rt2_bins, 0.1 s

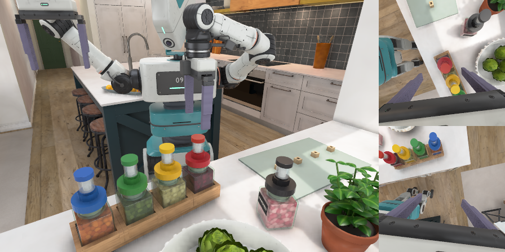R 342 -378 409, 0 0 -100, 0 -100 0, 128. L 467 -6 270, 0 -1 -100, 99 14 0, 125. Base. Camera 1067 -139 500, -91 17 -39, 18 98 0

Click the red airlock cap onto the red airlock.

0 128 128 128 128 128 128 0 122 128 139 128 128 128 0 128 128 128
